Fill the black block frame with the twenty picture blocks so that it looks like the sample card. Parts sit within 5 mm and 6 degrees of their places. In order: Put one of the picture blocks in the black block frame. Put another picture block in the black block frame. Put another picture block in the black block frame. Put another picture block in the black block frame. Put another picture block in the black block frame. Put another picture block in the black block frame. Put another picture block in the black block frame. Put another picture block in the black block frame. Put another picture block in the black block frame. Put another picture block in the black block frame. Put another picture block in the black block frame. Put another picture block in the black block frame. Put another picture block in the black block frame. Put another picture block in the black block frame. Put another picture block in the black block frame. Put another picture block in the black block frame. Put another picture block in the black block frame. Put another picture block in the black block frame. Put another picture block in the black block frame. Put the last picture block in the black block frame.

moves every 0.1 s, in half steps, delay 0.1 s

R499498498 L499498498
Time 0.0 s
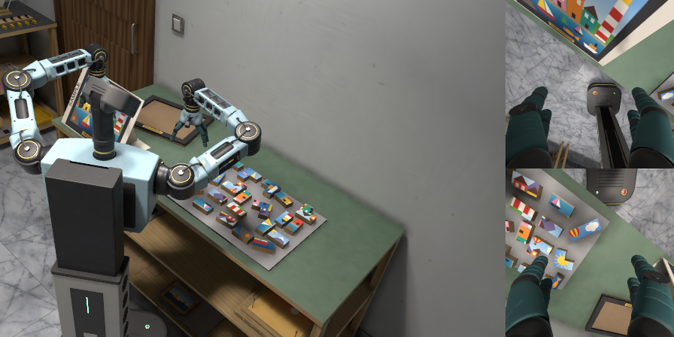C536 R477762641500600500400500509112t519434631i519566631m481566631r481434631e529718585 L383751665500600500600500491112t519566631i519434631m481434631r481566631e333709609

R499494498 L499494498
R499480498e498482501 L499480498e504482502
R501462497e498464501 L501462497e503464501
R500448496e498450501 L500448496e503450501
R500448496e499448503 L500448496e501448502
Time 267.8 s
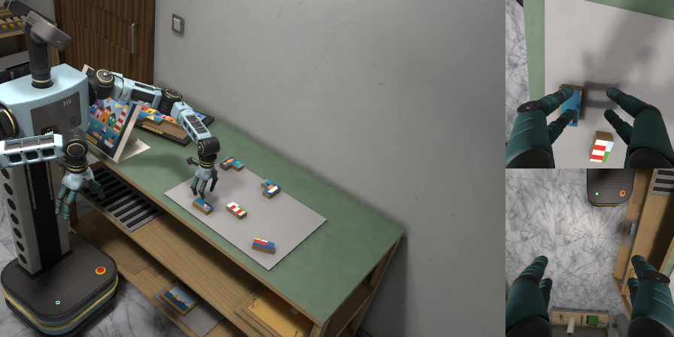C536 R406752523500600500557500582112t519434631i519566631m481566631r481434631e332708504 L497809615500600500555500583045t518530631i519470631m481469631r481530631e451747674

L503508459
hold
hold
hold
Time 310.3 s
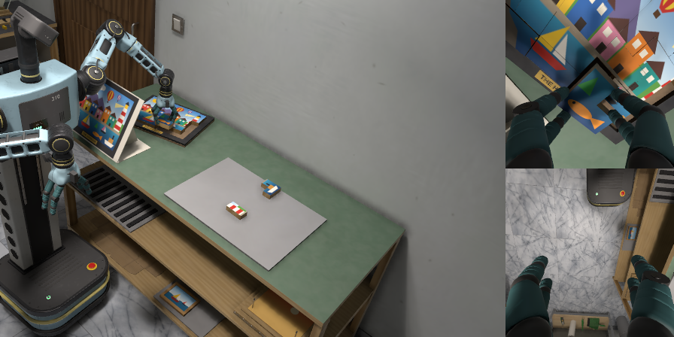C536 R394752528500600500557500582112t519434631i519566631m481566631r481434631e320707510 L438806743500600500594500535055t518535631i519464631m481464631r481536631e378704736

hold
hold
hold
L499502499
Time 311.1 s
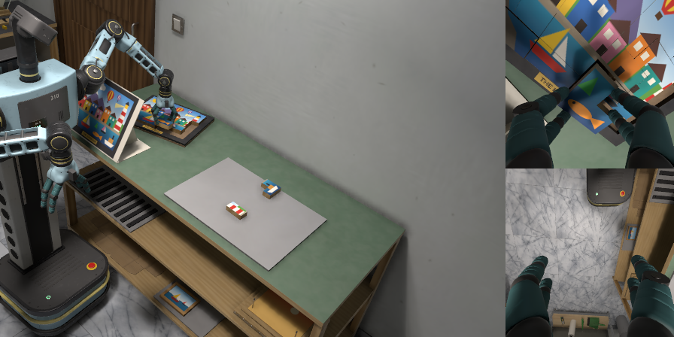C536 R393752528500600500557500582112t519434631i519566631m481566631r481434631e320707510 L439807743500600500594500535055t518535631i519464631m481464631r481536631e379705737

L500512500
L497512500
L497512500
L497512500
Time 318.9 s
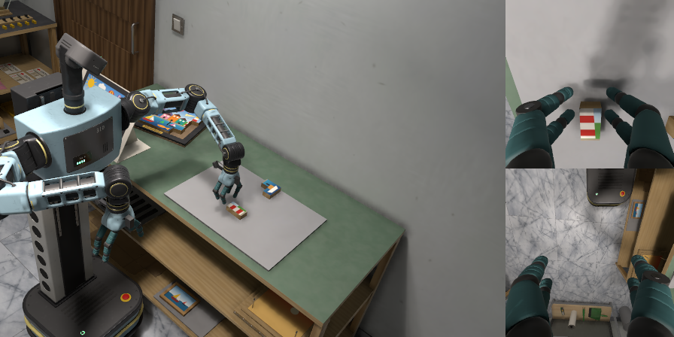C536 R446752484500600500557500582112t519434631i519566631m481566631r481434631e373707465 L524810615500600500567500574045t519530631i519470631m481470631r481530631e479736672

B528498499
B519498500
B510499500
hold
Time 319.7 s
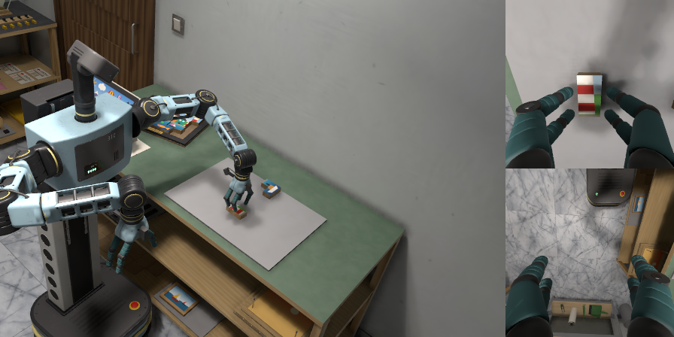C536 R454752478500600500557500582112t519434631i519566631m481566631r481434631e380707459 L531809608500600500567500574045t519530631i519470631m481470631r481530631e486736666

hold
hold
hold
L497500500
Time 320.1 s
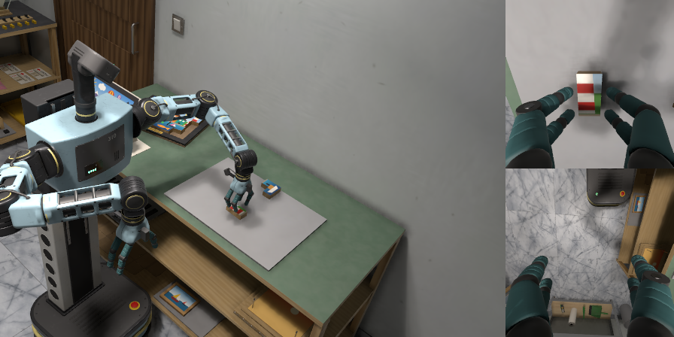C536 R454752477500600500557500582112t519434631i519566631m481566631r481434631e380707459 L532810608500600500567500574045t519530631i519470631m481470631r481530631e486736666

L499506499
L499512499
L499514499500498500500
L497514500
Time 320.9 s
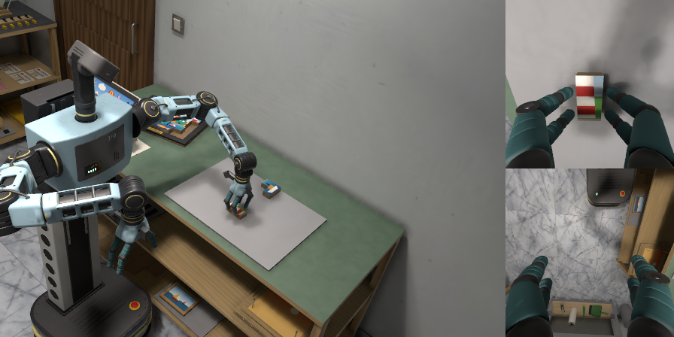C536 R454752477500600500557500582112t519434631i519566631m481566631r481434631e380707459 L532813607500600500567500575045t519530631i519470631m481470631r481530631e487737666

L497514500
hold
hold
L497500500
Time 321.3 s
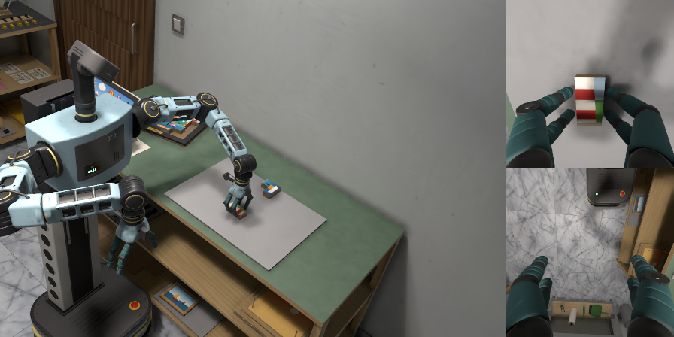C536 R454752477500600500557500582112t519434631i519566631m481566631r481434631e380707459 L532815607500600500567500575045t519530631i519470631m481470631r481530631e487738665

Lt500492499i500507500m500507500r500493500
Lt500498499i500502500m500502500r500498500
Lt500494499i500508499m500508499r500492499
Lt500500501i500499500m500499500r500499500
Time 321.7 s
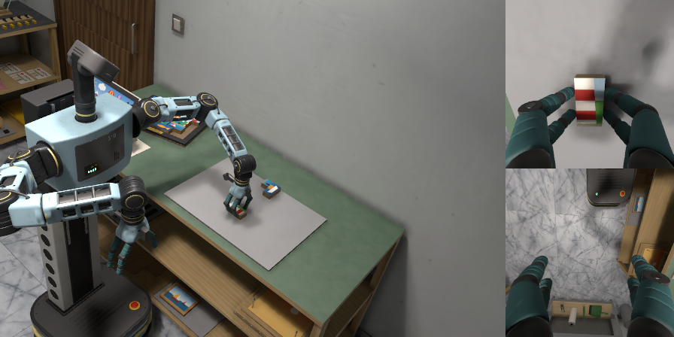C536 R454752477500600500557500582112t519434631i519566631m481566631r481434631e380707459 L532816607500600500567500575038t519527631i519473631m481473631r481527631e487738665

Lt500496499i500505499m500505499r500495499
Lt500493499i500511498m500510498r500489498
Lt500490497i500516496m500516496r500485496
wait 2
L497486500
L497474500
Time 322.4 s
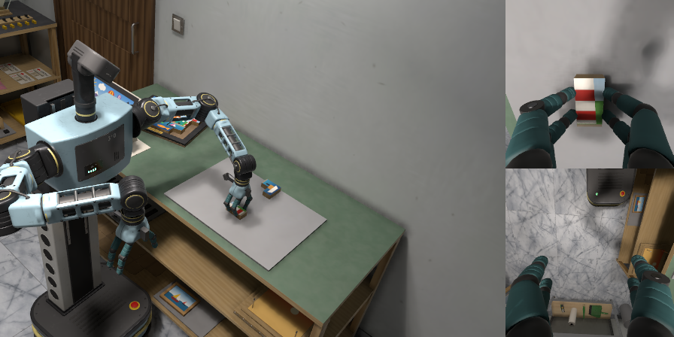C536 R454752477500600500557500582112t519434631i519566631m481566631r481434631e380707459 L532816607500600500567500575035t519525631i519474631m481474631r481525631e487738665

L497454500
L497444503
L491448517500504500500
L484462535500510500500
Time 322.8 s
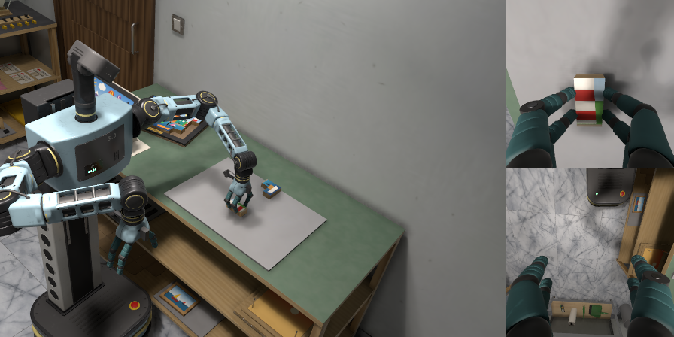C536 R454752477500600500557500582112t519434631i519566631m481566631r481434631e380707459 L532809608500600500567500575035t519525631i519474631m481474631r481525631e486735667

L471476567500518500500
L460484597500524500500
L447488626500532500500
L438488646500536500500
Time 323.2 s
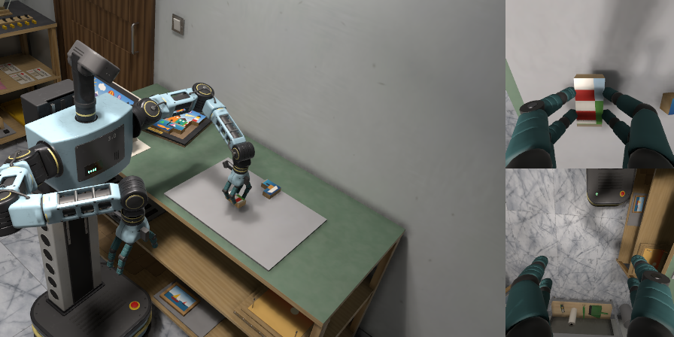C536 R454752477500600500557500582112t519434631i519566631m481566631r481434631e380707459 L528805618500600500573500568035t519525631i519474631m481474631r481525631e478725675

L432490660501540501500e399398551
L431492664501542501500
L431494664501542501500
L431496664500542500500
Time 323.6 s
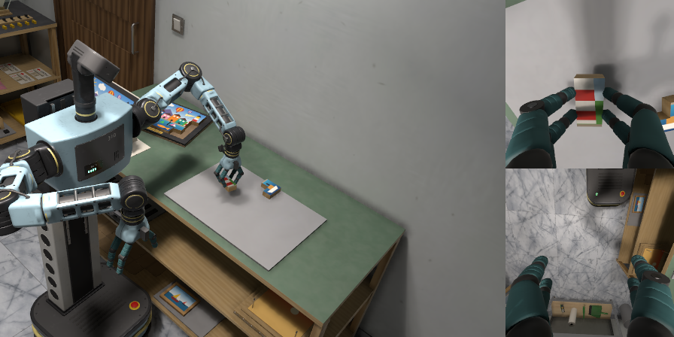C536 R454752477500600500557500582112t519434631i519566631m481566631r481434631e380707459 L518804642500600500586500551035t519525631i519474631m481474631r481525631e461709682

L429496666500542500500e404444512
L431496667500542500500e408460508
L431496667501542501500e414476508
L429498666501542501500e421488507
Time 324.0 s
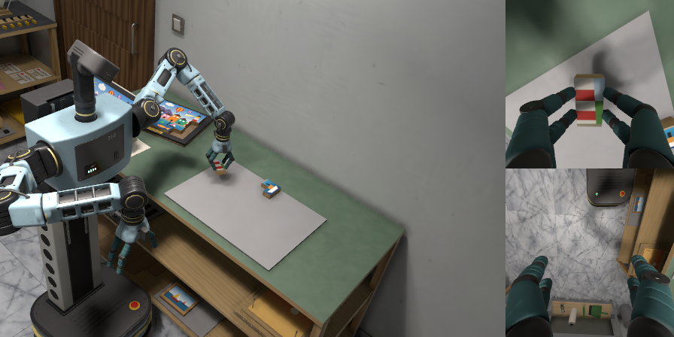C536 R454752477500600500557500582112t519434631i519566631m481566631r481434631e380707459 L507804668500600499595500530035t519525631i519474631m481474631r481525631e446702684

L429498666503542500500e426500507
L429500666501542499500e433512509
L429500666501544499500e440524510
L429500666501544501500e450534512
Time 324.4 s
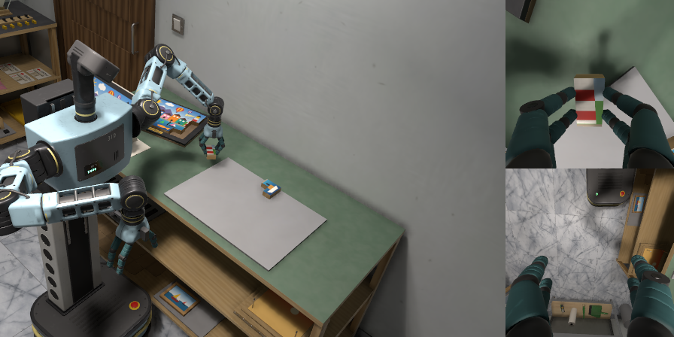C536 R454752477500600500557500582112t519434631i519566631m481566631r481434631e380707459 L496804694500600499600500508035t519525631i519474631m481474631r481525631e435703685

L429502666503544500500
L431504664503544500500
L429506666503542500500
L431506661503542500500
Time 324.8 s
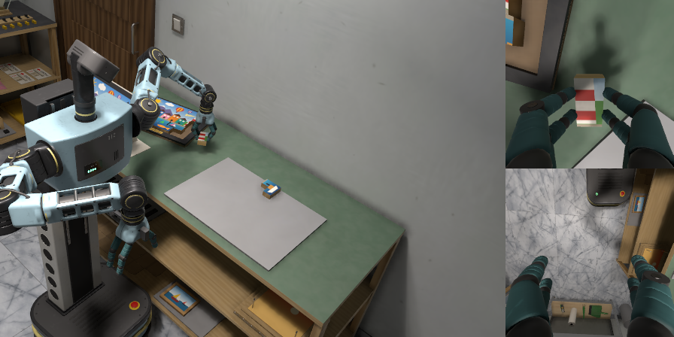C536 R454752477500600500557500582112t519434631i519566631m481566631r481434631e380707459 L486805720500600499599500484035t519525631i519474631m481474631r481525631e430710687

L435506649503538500500
L444506632503534500500
L459506601503528500500
L470504570503520500500
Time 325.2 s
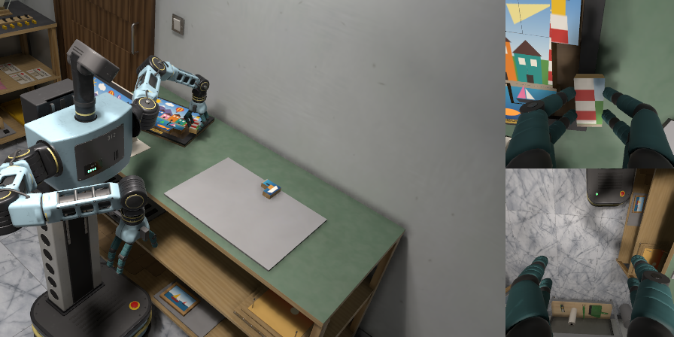C536 R454752477500600500557500582112t519434631i519566631m481566631r481434631e380707459 L476806743500600499594499465035t519525631i519474631m481474631r481525631e432721689

L484502541
hold
hold
hold
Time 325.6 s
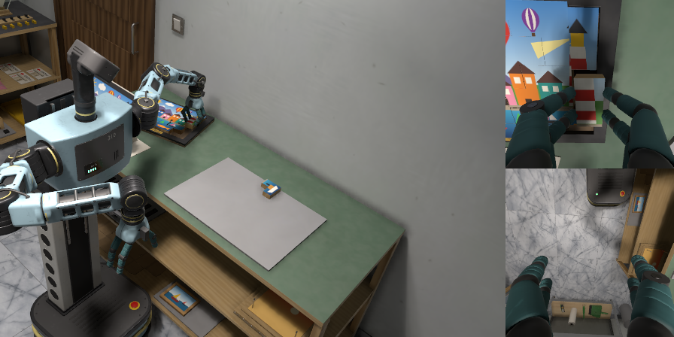C536 R454752477500600500557500582112t519434631i519566631m481566631r481434631e380707459 L473807750500600499591500459035t519525631i519474631m481474631r481525631e435725689

hold
hold
L499500499
L500506497500502500500
L500510497
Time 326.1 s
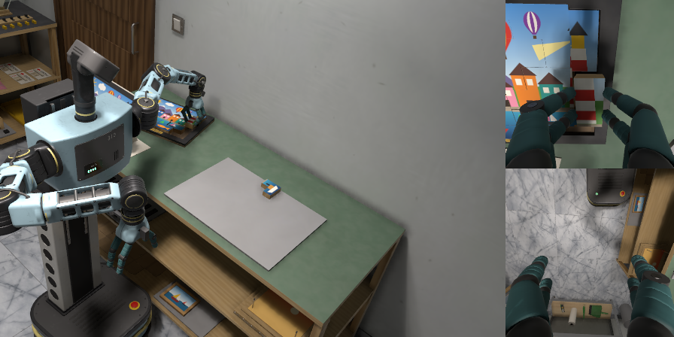C536 R454752477500600500557500582112t519434631i519566631m481566631r481434631e380707459 L473807750500600500591500459035t519525631i519474631m481474631r481525631e435725689

L499514499
L499514499
L499514499
L499514499
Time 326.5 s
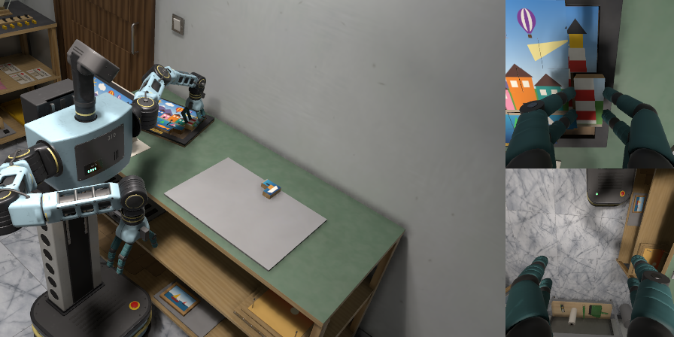C536 R454752477500600500557500582112t519434631i519566631m481566631r481434631e380707459 L473810750500600500591500458035t519525631i519474631m481474631r481525631e436726689

L497512500
L496508504
L493502510
L493500513
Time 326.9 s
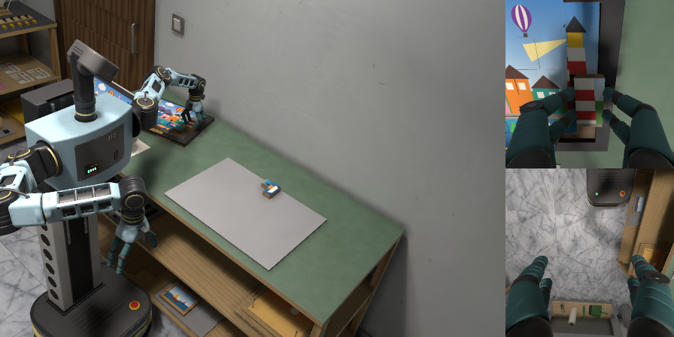C536 R454752477500600500557500582112t519434631i519566631m481566631r481434631e380707459 L473811751500600500591500458035t519525631i519474631m481474631r481525631e437728689

L491498514
L491498514
L493498513
L493500510503500500500
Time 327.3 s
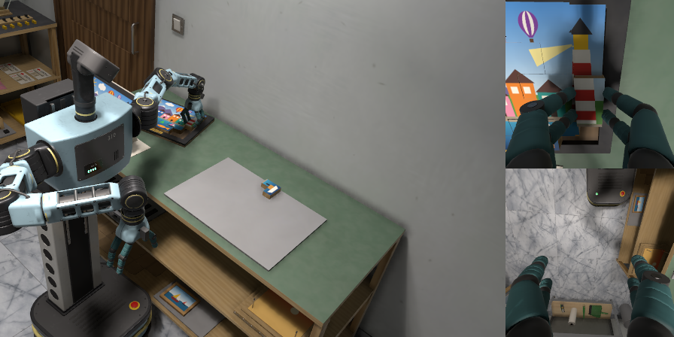C536 R454752477500600500557500582112t519434631i519566631m481566631r481434631e380707459 L472811753500600499591500458035t519525631i519474631m481474631r481525631e438730689

hold
L496502504
L497502503
L499502501
hold
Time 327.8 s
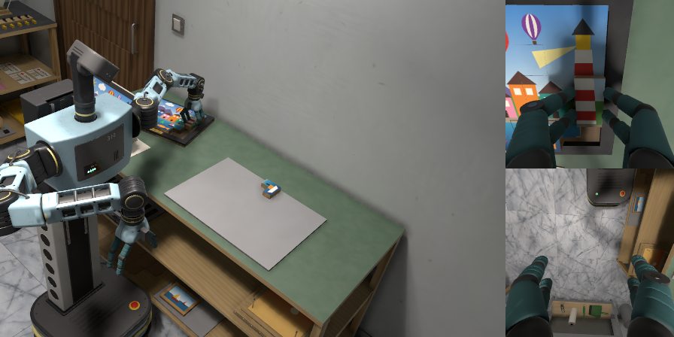C536 R454752477500600500557500582112t519434631i519566631m481566631r481434631e380707459 L472811753500600500591500458035t519525631i519474631m481474631r481525631e439730689

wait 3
L499500501
hold
hold
Lt500493498i500512497m500512497r500488497
Lt500497499i500505499m500505499r500495499
Lt500501500i500499500m500499500r500501500
Lt500503500i500497500m500497500r500503500
Lt500502500
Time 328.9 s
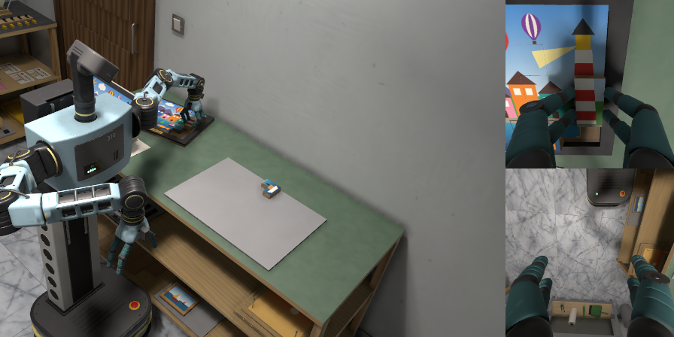C536 R454752477500600500557500582112t519434631i519566631m481566631r481434631e380707459 L472812753500600501591500458038t518527631i519473631m481473631r481527631e438730689

hold
Lt500501500
Lr500501500
hold
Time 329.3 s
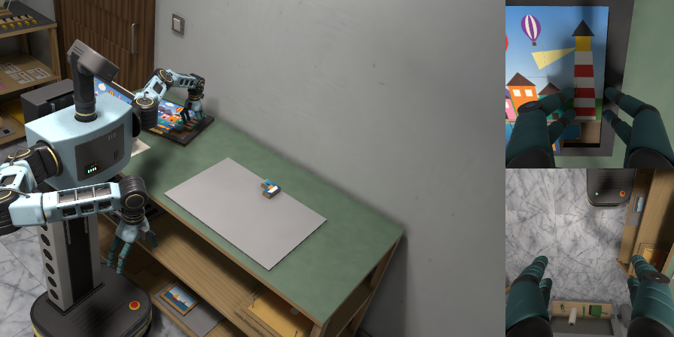C536 R454752477500600500557500582112t519434631i519566631m481566631r481434631e380707459 L472812753500600501591500458041t518528631i519471631m481471631r481529631e438730689

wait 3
L497498497
hold
L497498497
Lm500499500
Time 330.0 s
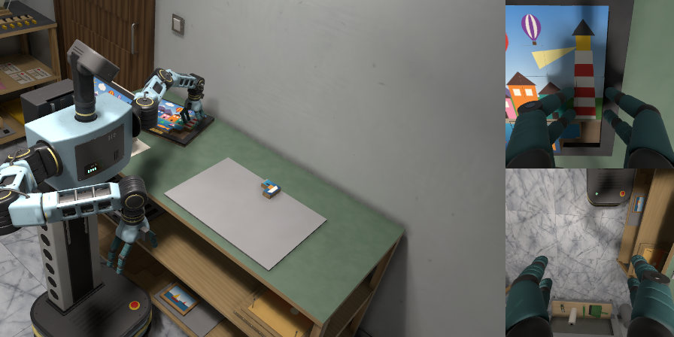C536 R454752477500600500557500582112t519434631i519566631m481566631r481434631e380707459 L472812753500600501591500458041t518528631i519471631m481471631r481529631e438730689

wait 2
L499492499
L501484496t500507500i500493500m500494500r500507500
L510480485500498500500t500514500i500486500m500487500r500514500
L523478469499496499500
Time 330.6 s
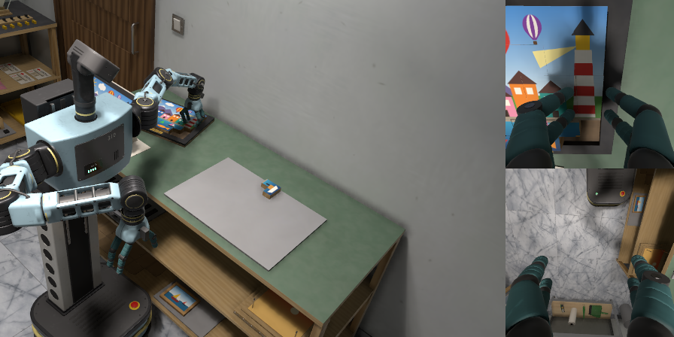C536 R454752477500600500557500582112t519434631i519566631m481566631r481434631e380707459 L472810753500600501591501458052t518535631i519466631m481466631r481534631e437728689

L546480444499492499500t500508500
L568482421499488499500m500496500
L591486395500486500500
L605488379500482500500
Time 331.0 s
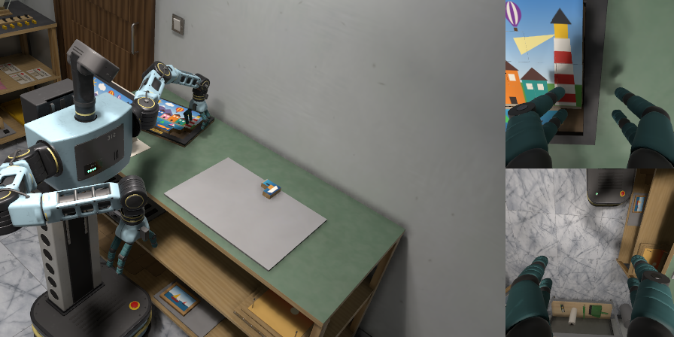C536 R454752477500600500557500582112t519434631i519566631m481566631r481434631e380707459 L481807743500600501593500463068t518542631i519458631m481458631r481542631e436720689

L614492368497482500500e531458492
L618494363497480500500e545472492
L618496361497480500500e552482491
L618498361499480499500
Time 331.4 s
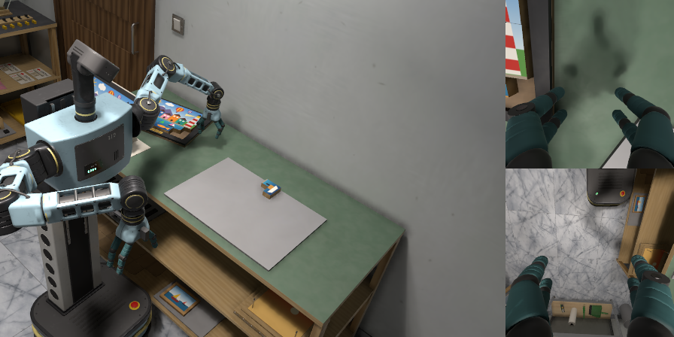C536 R454752477500600500557500582112t519434631i519566631m481566631r481434631e380707459 L500806722499600501596501473069t518542631i519458631m481458631r481542631e442714688

L618500361499482499500
L618500363499482499500
L618500363499482499500
L618500363499480499500e582532479
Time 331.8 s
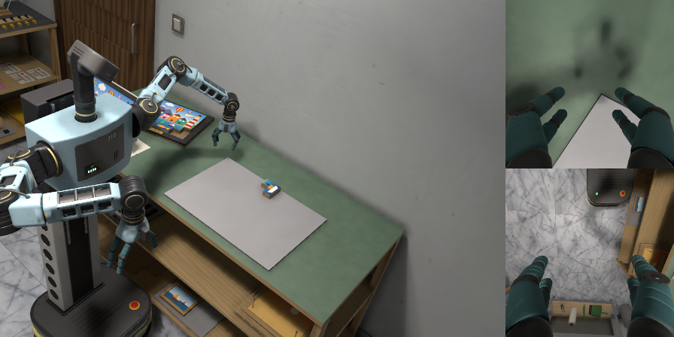C536 R454752477500600500557500582112t519434631i519566631m481566631r481434631e380707459 L519806701499600501599501483069t518542631i519458631m481458631r481542631e454714686

L617502362499480499500
L618502363499480499500
L618504363499480499500
L618504363500480497500
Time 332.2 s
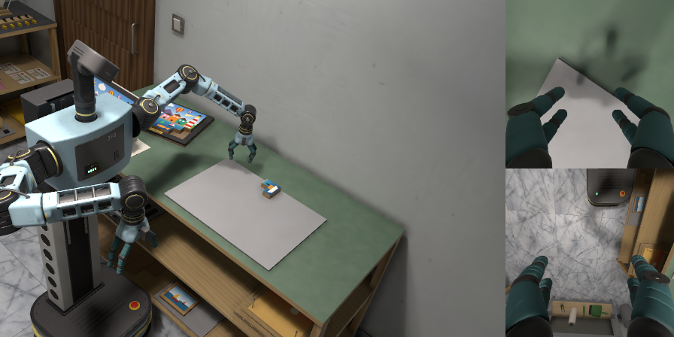C536 R454752477500600500557500582112t519434631i519566631m481566631r481434631e380707459 L538807680499600500600501494069t518542631i519458631m481458631r481542631e469721681

L617506362500480497500
L616508363501482499500
L607510375501482499500
L594510390501484499500
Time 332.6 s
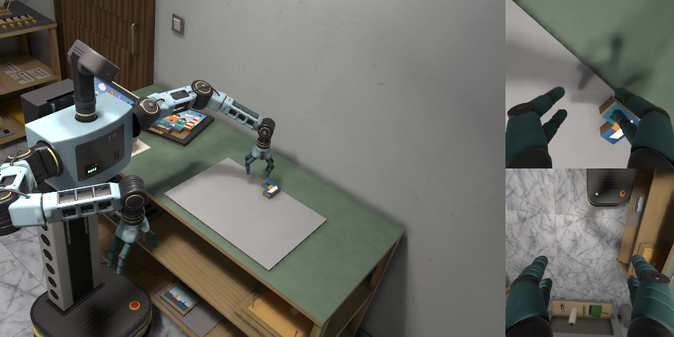C536 R454752477500600500557500582112t519434631i519566631m481566631r481434631e380707459 L557808659499600500600501504069t518542631i519458631m481458631r481542631e484732669

L571510415500488497500
L548510440500492497500
L526506467
hold
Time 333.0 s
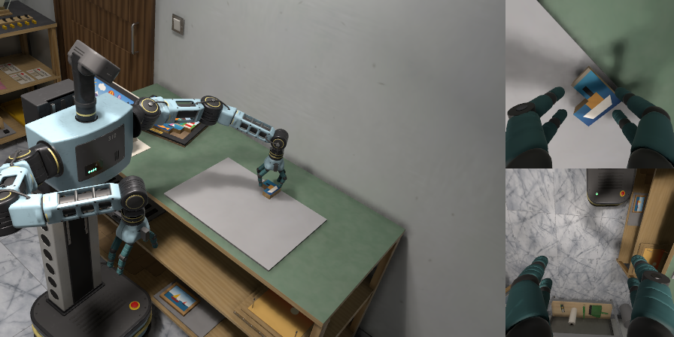C536 R454752477500600500557500582112t519434631i519566631m481566631r481434631e380707459 L567810648499600500600501510069t518542631i519458631m481458631r481542631e493738657

hold
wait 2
L499500499
L499502501
L499508501
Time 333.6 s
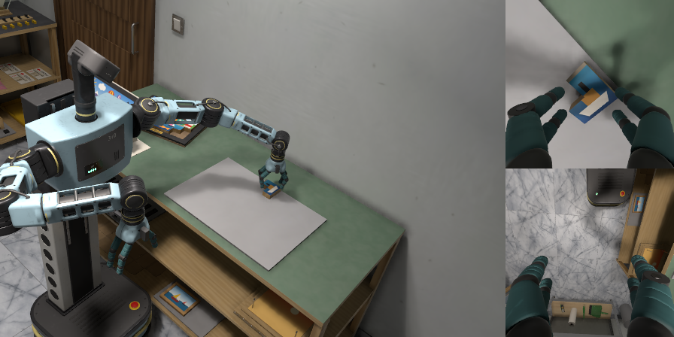C536 R454752477500600500557500582112t519434631i519566631m481566631r481434631e380707459 L568811647500600500599500510069t518542631i519458631m481458631r481542631e493738656

L499510501
L499514501
L497514500
L497514500
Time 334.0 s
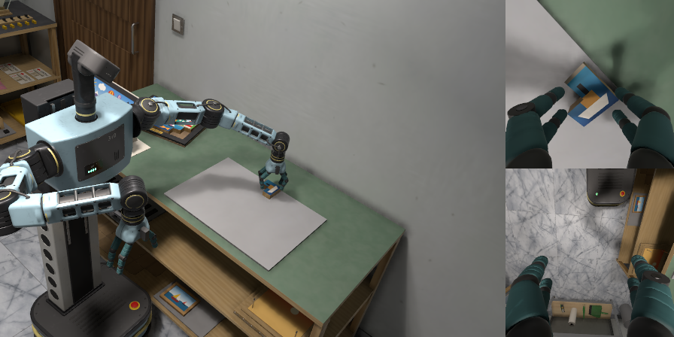C536 R454752477500600500557500582112t519434631i519566631m481566631r481434631e380707459 L568813648500600500599500510069t518542631i519458631m481458631r481542631e494739655

L497512500
L497512500
L497510500
hold
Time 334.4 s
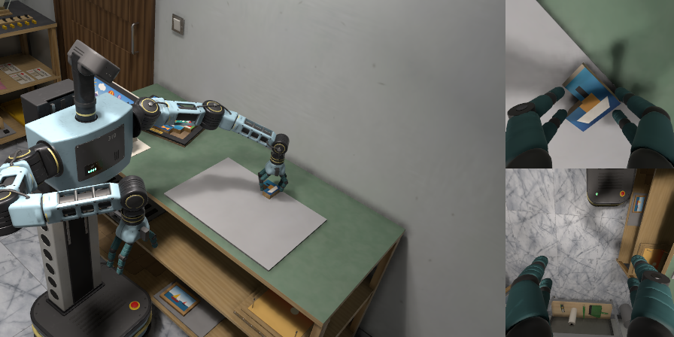C536 R454752477500600500557500582112t519434631i519566631m481566631r481434631e380707459 L568815648500600500599500510069t518542631i519458631m481458631r481542631e494740654

hold
Lt500496500i500504500m500504500r500496500
Lt500487500i500513500m500512500r500488500
Lm500512500r500488500
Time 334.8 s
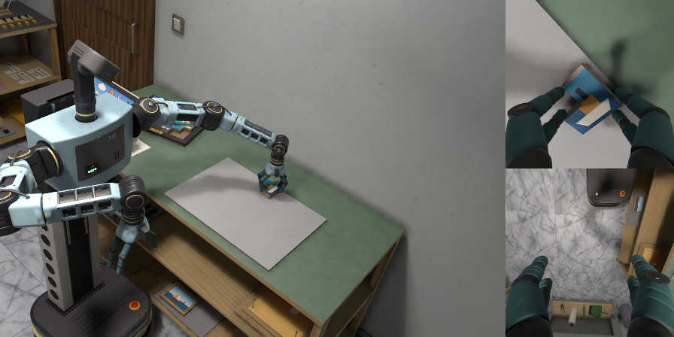C536 R454752477500600500557500582112t519434631i519566631m481566631r481434631e380707459 L568816648500600500599500510065t518540631i519459631m481459631r481541631e494740654

Lt500498500i500504500m500504500r500496500
Lt500497499i500509499m500509499r500491499
Lt500493499i500515498m500515498r500485498
Lt500492499
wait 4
L496496499
hold
hold
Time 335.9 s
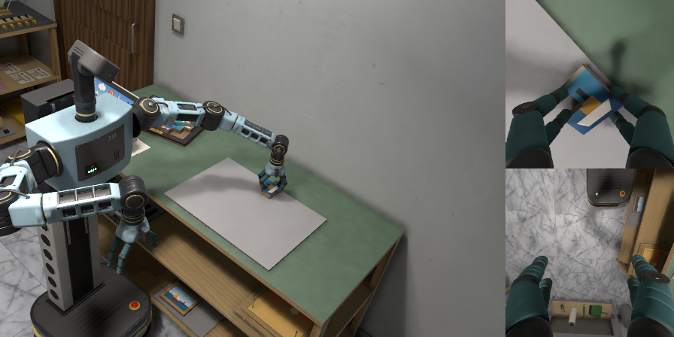C536 R454752477500600500557500582112t519434631i519566631m481566631r481434631e380707459 L568816648500600500599500510055t519535631i519464631m481464631r481537631e494740654

hold
L497486500
L497472500
L497454500
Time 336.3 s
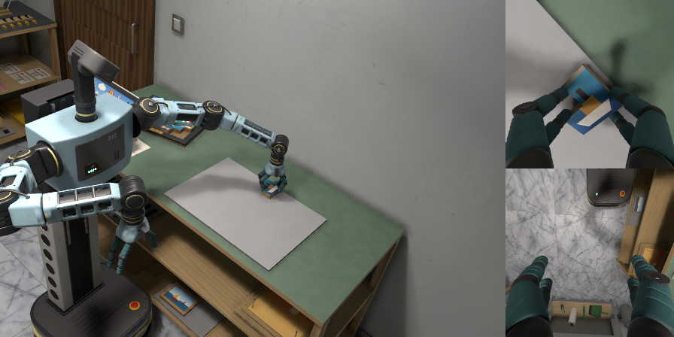C536 R454752477500600500557500582112t519434631i519566631m481566631r481434631e380707459 L568814648500600500599500510055t519535631i519464631m481464631r481537631e494739655

L493444501500502500500
L483446511500508500500
L468458525500518500500
L445472547500532500500
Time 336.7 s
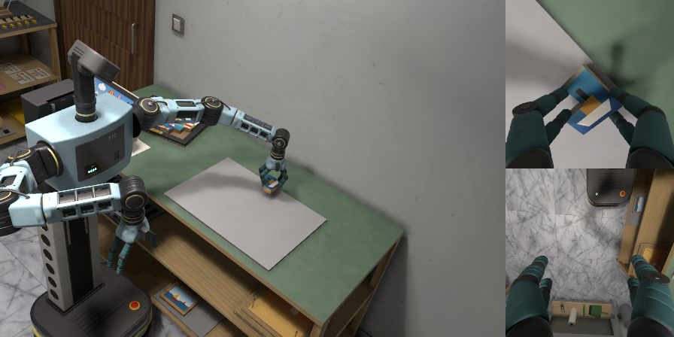C536 R454752477500600500557500582112t519434631i519566631m481566631r481434631e380707459 L566807649500600500600500506055t519535631i519464631m481464631r481537631e492736659

L422480567500546500500
L399486589499560501500
L382490603499572501500
L374492611499578501500e394432583
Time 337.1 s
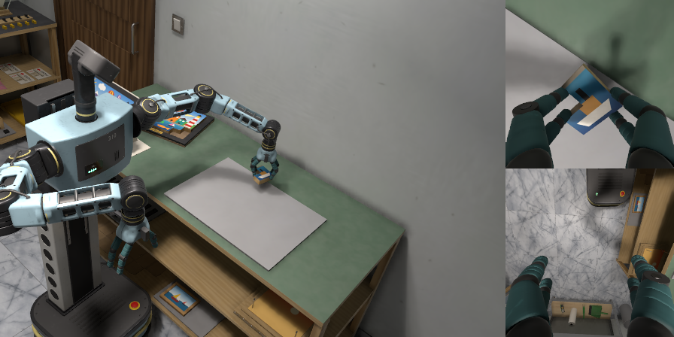C536 R454752477500600500557500582112t519434631i519566631m481566631r481434631e380707459 L553805661501600501598499478055t519535631i519464631m481465631r481537631e480728673

L368494614499580501500e393436570
L368496614500580503500e392444558
L366500615500580503500
L366502615500580503500
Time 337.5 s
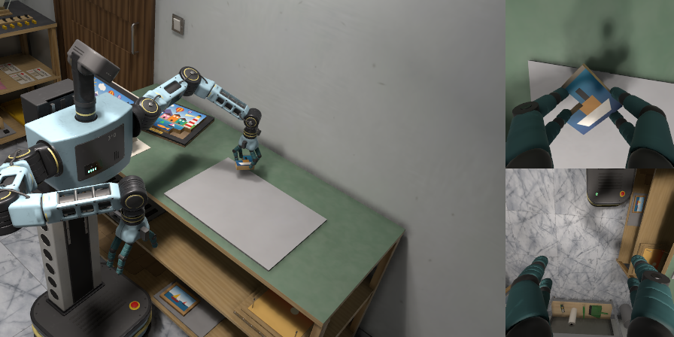C536 R454752477500600500557500582112t519434631i519566631m481566631r481434631e380707459 L534804679501600501579500439055t519535631i519464631m481465631r481536631e463718683

L368504614499578501500
L378504607499572501500e408470520
L392506593499564501500e419484514
L418506571501548501500
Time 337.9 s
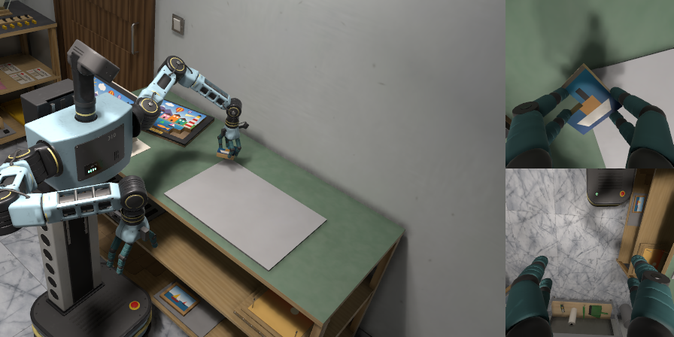C536 R454752477500600500557500582112t519434631i519566631m481566631r481434631e380707459 L515805695501600500549500413055t519535631i519464631m481465631r481537631e448713687

L441508548501534501500
L466504528501520501500
hold
hold
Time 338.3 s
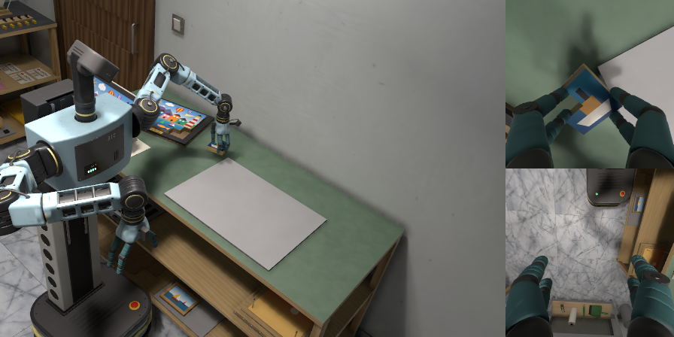C536 R454752477500600500557500582112t519434631i519566631m481566631r481434631e380707459 L508806702500600500535500406055t519535631i519464631m481465631r481537631e443712688

hold
hold
hold
B499500500
B493500500
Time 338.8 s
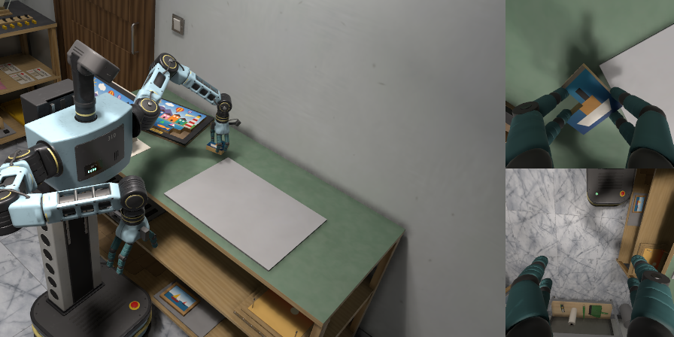C536 R454752477500600500557500582112t519434631i519566631m481566631r481434631e380707459 L507806702500600500535501406055t519535631i519464631m481465631r481537631e443712688

B480500500
B466500500
L489498505 B453500500
B444499501
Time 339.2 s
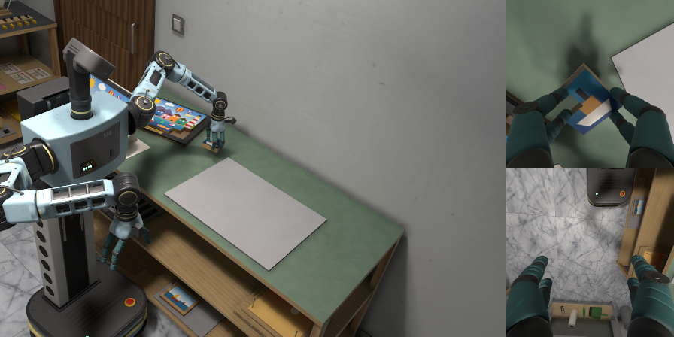C536 R444752484499600500557500582112t519434631i519566631m481566631r481434631e369707467 L497806709500600501535501406055t519535631i519464631m481465631r481537631e432712695

L496498501499500499500 B438499501
Li501513498m501513498r501486498 B437499501
Li501513498m501513498r501486498 B439500500
Li501513498m501513498r501486498 B445500501
